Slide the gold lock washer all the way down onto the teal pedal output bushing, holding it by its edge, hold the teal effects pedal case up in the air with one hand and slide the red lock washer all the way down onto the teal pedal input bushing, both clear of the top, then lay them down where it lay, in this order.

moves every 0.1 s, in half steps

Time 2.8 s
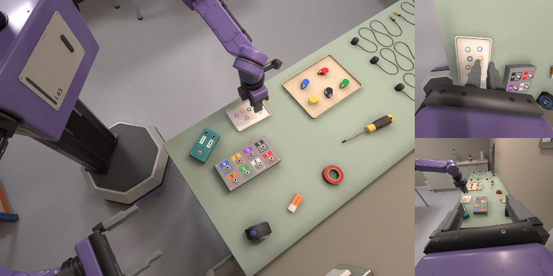C569 R468638257583511555556489418094e342652243 L539689355523597490538482409018e474622425

hold
hold
L500500500500500500500
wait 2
L501506502503500505500
L500516500505500511500
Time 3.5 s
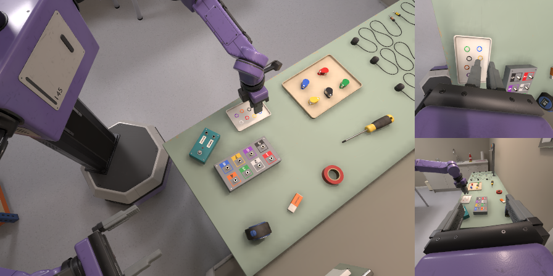C569 R468638257583511555556488418094e342652243 L539690355522597491539482410018e474623424

L500528500509500520500
L499538498513500527500
L499540498513500527500
L498538496511500524500
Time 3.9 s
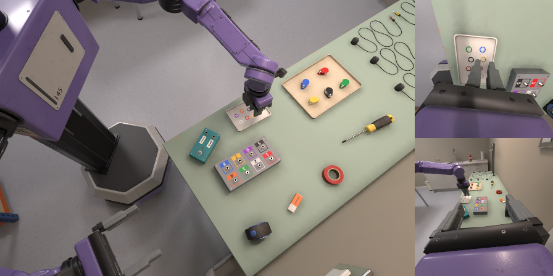C569 R468638257583511555556488418094e342652243 L539696355507600497540494409018e474626412

L497532499507500515500
L498524501503500507500
L498516501502500504500
L500508500
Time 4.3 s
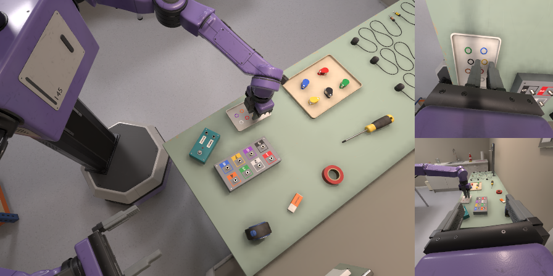C569 R468638257583511555556488418094e342652243 L539701355500600500541500409018e472629403

hold
hold
hold
hold
hold
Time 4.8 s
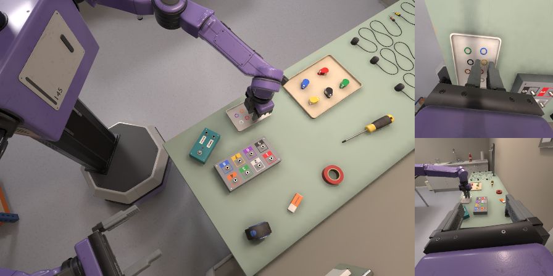C569 R468638257583511555556488418094e342652243 L539701355500600500541500409018e472629402

L500504500
L500508500
L500512500
L500512500
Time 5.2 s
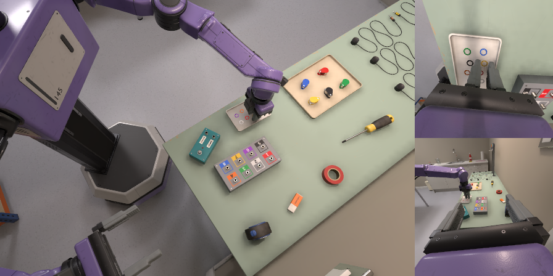C569 R468638257583511555556488418094e342652243 L539703355500600500541500409018e472629402

L500512500
L500510500
hold
hold
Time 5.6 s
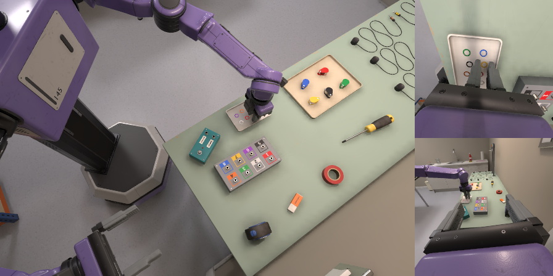C569 R468638257583511555556488418094e342652243 L539704355500600500541500409018e472630401

hold
L500504500500500500497
hold
hold
L500504500500500500497
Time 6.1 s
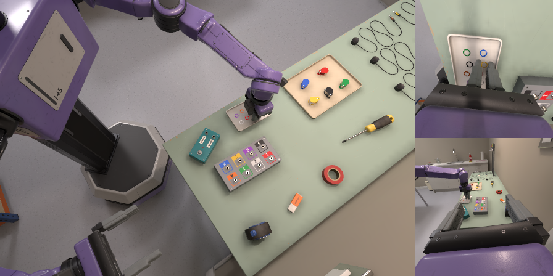C569 R468638257583511555556488418094e342652243 L539704355500600500541500409015e472630401

hold
hold
L500504500500500500496
L500504500500500500509
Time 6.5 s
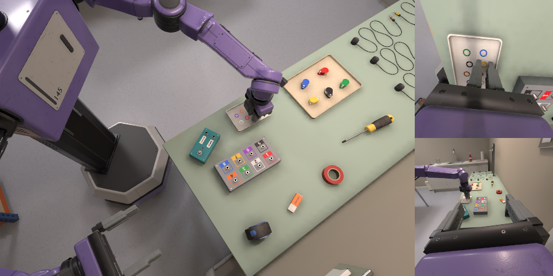C569 R468638257583511555556488418094e342652243 L539704355500600500541500409014e472630401

hold
hold
hold
hold
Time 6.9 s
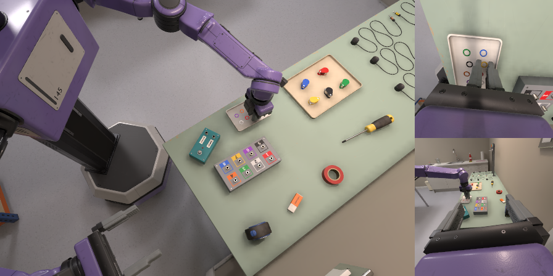C569 R468638257583511555556488418094e342652243 L539704354500600500541500409014e472630401

L500500500
L498494501
L490480507500498500500
L478468515500496500500
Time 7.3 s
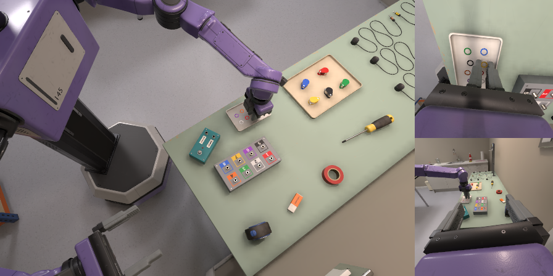C569 R468638257583511555556489418094e342652243 L538702355500600500541500409014e472629403

L450472530500492500500
L427484543501490502500
L420496546501490502500
L433502540499490503500
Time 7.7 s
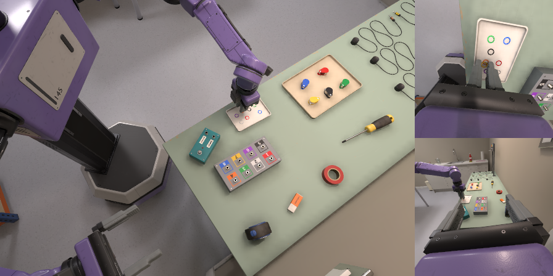C569 R468638257583511555556488418094e342652243 L526699362501600500546500411014e474625422

L456508525
L479514512
L493512503
hold
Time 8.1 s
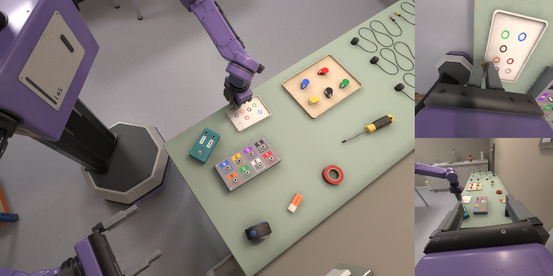C569 R468638257583511555556489418094e342652243 L522701364500600500548500412014e473625429

hold
hold
hold
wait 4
L500502500
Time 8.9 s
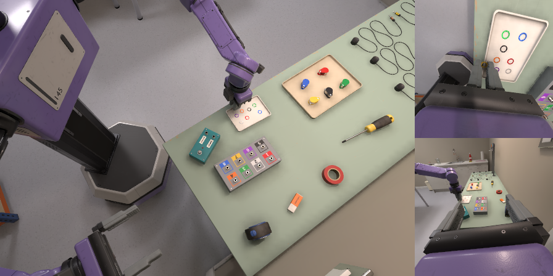C569 R468638257583511555556488418094e342652243 L522701364500600500548500412014e473625429

L500504500
L500506500
L500506500
hold
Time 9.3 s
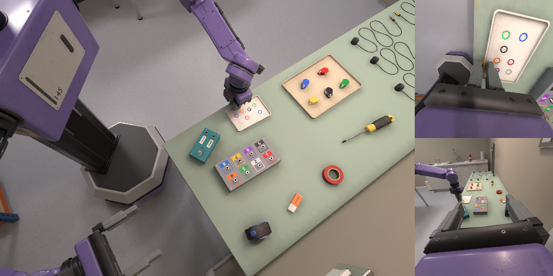C569 R468638257583511555556488418094e342652243 L522702364500600500548500412014e473626429

L500504500
hold
L500504500
hold
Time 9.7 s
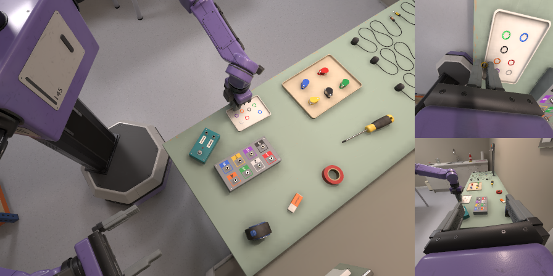C569 R468638257583511555556488418094e342652243 L522702364500600500548500412014e473626429

hold
hold
hold
hold
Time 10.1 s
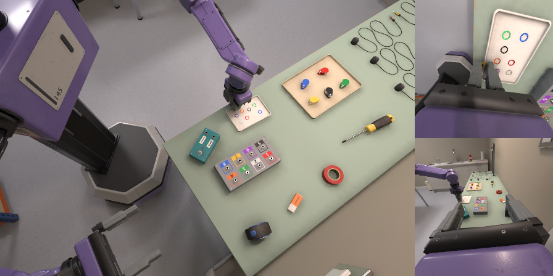C569 R468638257583511555556488418094e342652243 L522703364500600500548500412014e473626429

hold
hold
L501472497497500495500
L499442494495504489500
L491418480492512482500
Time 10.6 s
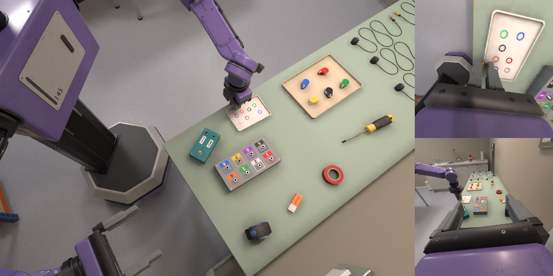C569 R468638257583511555556489418094e342652243 L522698363503600499548497412014e473624431

L478420466492522477500
L467434453491530476500e497478521
L464452446491536476500
L460468442493540479500
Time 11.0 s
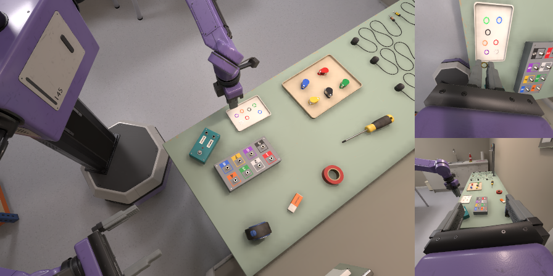C569 R468638257583511555556488418094e342652242 L517686356517598492531487406014e472619435

L457474441497540484500
L452480439500542491500
L449486438505544496500
L448494440509542505500
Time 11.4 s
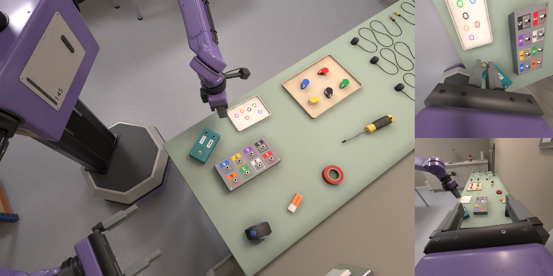C569 R468638257583511555556488418094e342652242 L509682345522597486504485401014e473617432

L448502445514540511500
L450510450517538517500
L452514454517536518500
L461522463517530518500
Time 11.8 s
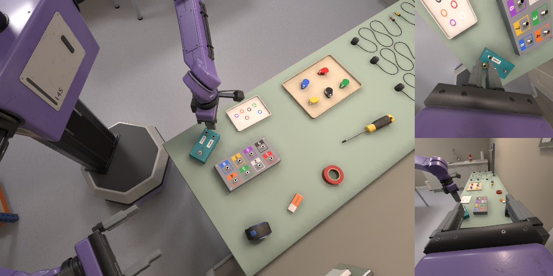C569 R468638257583511555556488418094e342652242 L500683335510599491481494402014e474616421

L468528473517522517500
L480530485513514514500
L490524493509506509500
L497514499
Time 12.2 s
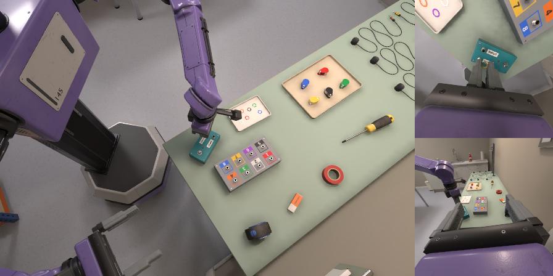C569 R468638257583511555556489418094e342652242 L496688332500600500471500404014e474617412

hold
hold
hold
hold
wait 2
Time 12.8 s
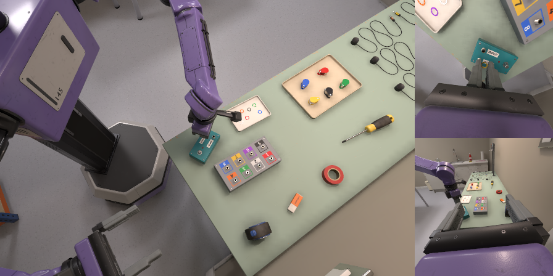C569 R468638257583511555556488418094e342652242 L496689332500600500471500404014e474617411

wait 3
L499512512
L499524522
L499528522
L501522513
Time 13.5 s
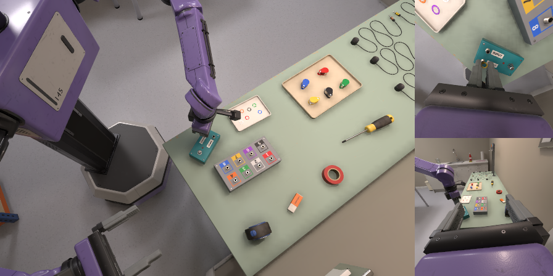C569 R468638257583511555556489418094e342652242 L496691334500600500471500404014e474619414

L499512503
hold
hold
L500500500
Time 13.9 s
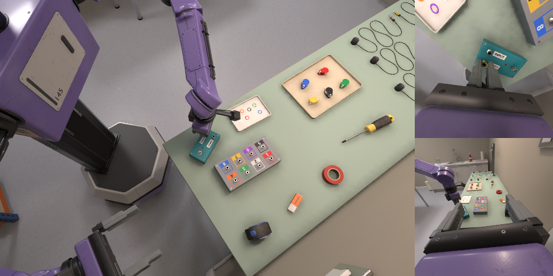C569 R468638257583511555556489418094e342652242 L496694335500600500471500404014e474619414

hold
hold
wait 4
L500502500
L500504500
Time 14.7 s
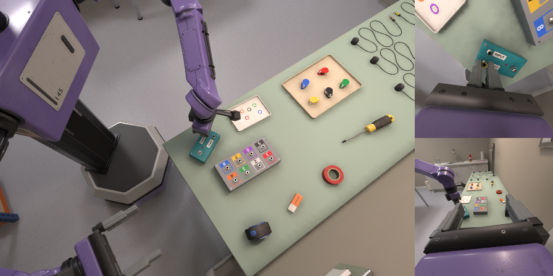C569 R468638257583511555556488418094e342652242 L496694335500600500471500404014e474619414

hold
L500504500
hold
hold
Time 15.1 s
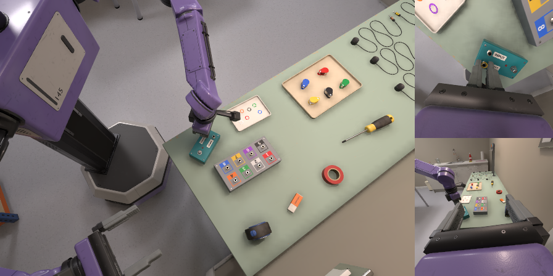C569 R468638257583511555556488418094e342652242 L496694335500600500471500404014e474620414

L498500501
hold
hold
L500500500
hold
L500502500
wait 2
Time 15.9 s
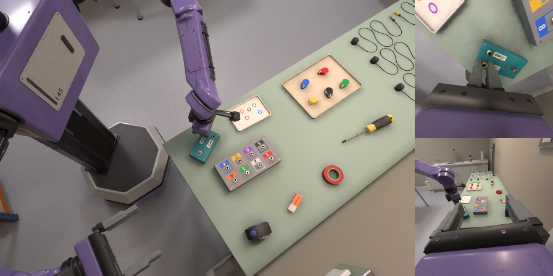C569 R468638257583511555556488418094e342652242 L496695335500600500471500404014e474620414

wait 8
L500502500
L500504500
L500506500
L500506500
L500506500
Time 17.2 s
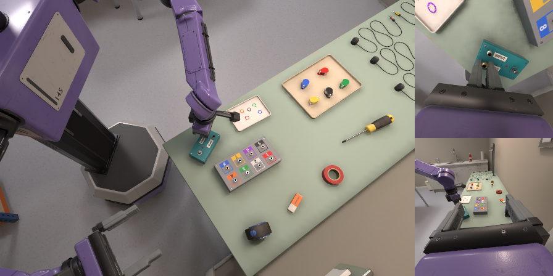C569 R468638257583511555556488418094e342652242 L496695335500600500471500404014e474620413

L500506500
hold
L501504502
hold
hold
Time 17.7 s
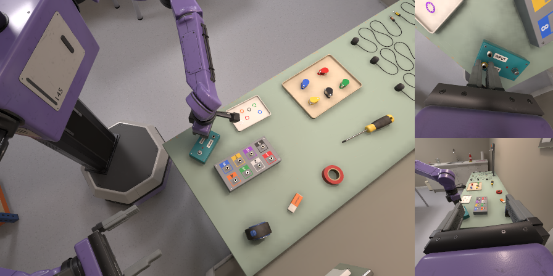C569 R468638257583511555556488418094e342652242 L496696335500600500471500404014e474621413

L501502502500500500510
L500502500500500500504
hold
L500502500
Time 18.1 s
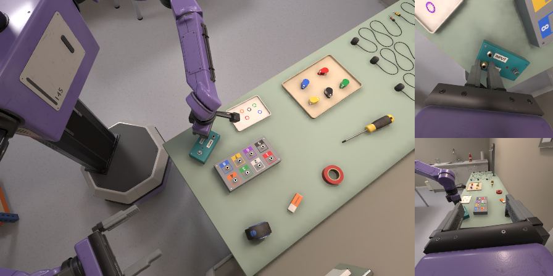C569 R468638257583511555556488418094e342652242 L496696335500600500471500404018e474621413

hold
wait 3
R506514517494496507484 L505474502496498495500
R512528534489492514500 L515448504490494489500
R518544553482488522500 L533436509483484483500
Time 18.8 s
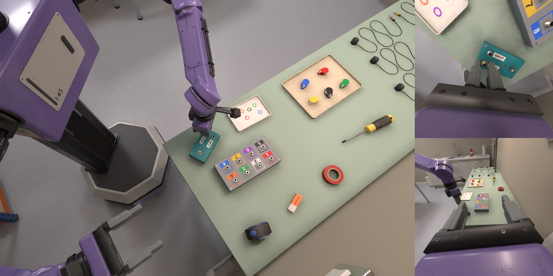C569 R469641260580518557559488420078e343650241 L497691335504600497473498404018e474619416

R521552565479484525500 L548448517480474481500
R524560570476484529500 L561468522480466481500
R527562571474484530500 L567482526481464482500
R527564571474484530500e570414447 L571494529482460486500
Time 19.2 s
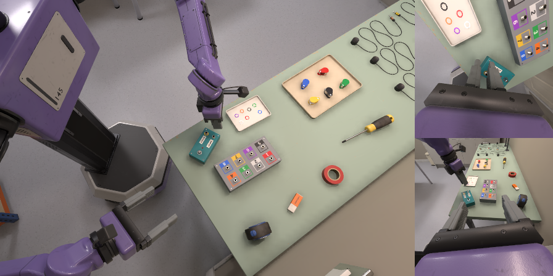C569 R473651272571537560568488427078e351639232 L506685339516598488490489401018e474617425

R526566574475482532500 L570498531485458492500
R527568576477482531500 L572504535490458498500e498518514
R527570576477484531500 L570512536498458505500
R527574578476484529500 L568518537502458514500
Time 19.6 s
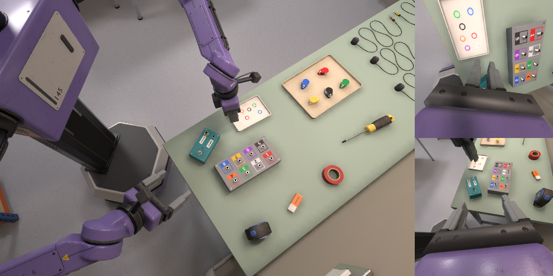C569 R478664287553560559578492438078e369622224 L521686346521597488519483403018e474620428

R529576581476484529500 L562522533507460519500
R531578580475484527500 L557530533508462523500
R531576580477486526500 L549540530509466524500
R528568571482488522500 L538552524508474523500
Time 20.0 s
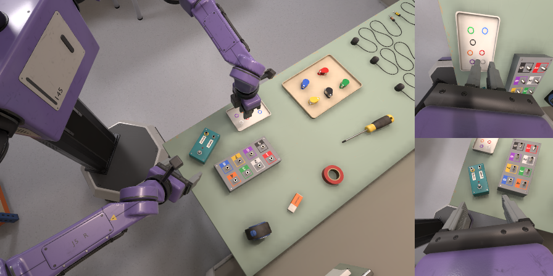C569 R483677300538575554584496446078e397603227 L530691351511599495540491409018e474623420

R523558558486490518500 L524558518509482520500
R516538539492494511500 L511552510507490515500
R509524524495496504500 L504536503506496508500
L498518501
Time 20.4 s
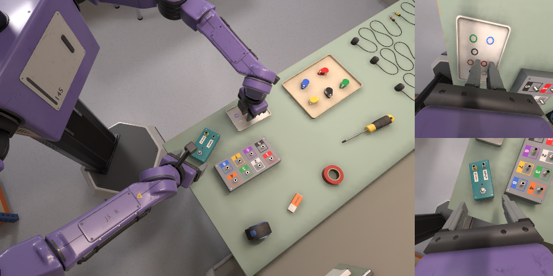C569 R486686308528582550587500451078e413600235 L533701353500600500548500412018e474627410

hold
hold
L500500500
R500500500
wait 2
L502504499
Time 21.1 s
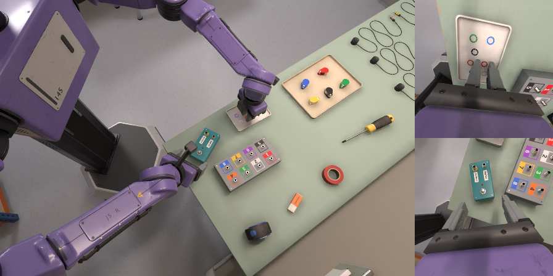C569 R486686309528582550587500451078e414600235 L533701353500600501548500412018e473628409

L504510500
L503512501
L500512500
L500510500
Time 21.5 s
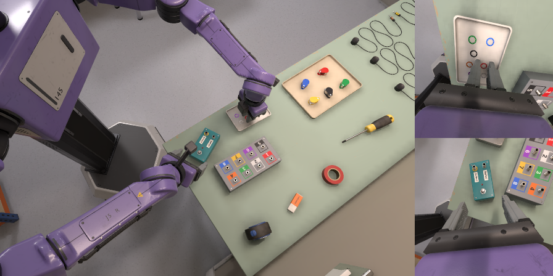C569 R486686309528582550587500451078e414600235 L533703353500600500548501412018e473629408

L500508500
hold
hold
hold
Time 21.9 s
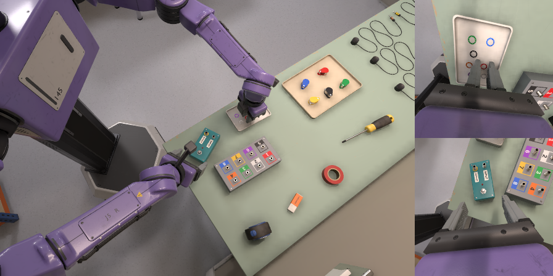C569 R486686309529582550587500451078e414600235 L533704353500600500548500412018e473629408

L500504500500500500497
hold
L501504502500500500497
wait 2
L500504500500500500496
L500504500500500500509
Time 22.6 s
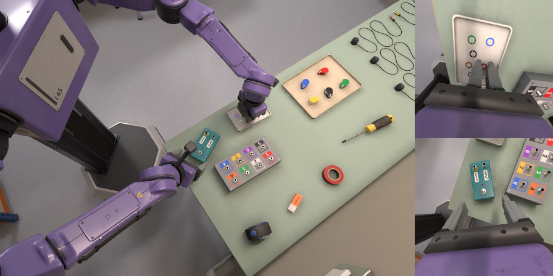C569 R486686309529582550587500451078e414600235 L533704353500600500548500412014e473629408

hold
hold
hold
hold
L501500502
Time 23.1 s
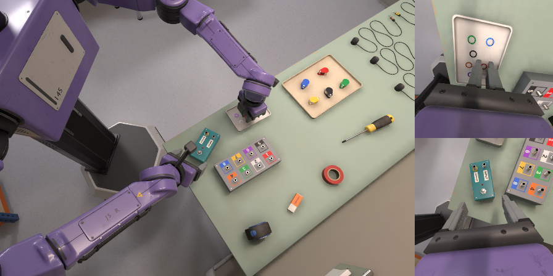C569 R486686309529582550587500451078e414600235 L533704353500600500548500412015e473629408

L499492503
L494480505
L484468512
L461472529
